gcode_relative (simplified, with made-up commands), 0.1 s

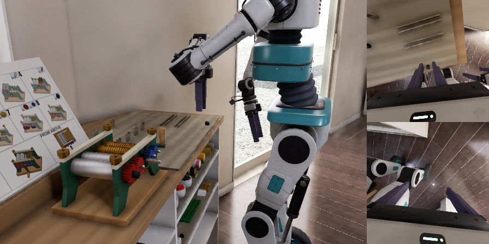R 163 -278 616, -30 14 -94, 4 -99 -16, 128. L 347 21 825, 0 -1 -100, -3 -100 1, 30. Base. Camera -109 1269 1175, 38 -88 -30, -92 -39 -2

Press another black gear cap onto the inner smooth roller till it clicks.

T2 G91 G1 X-7.7 Y-0.7 Z-2.3 A0.1 B-0.1 C-1.2 S29.6
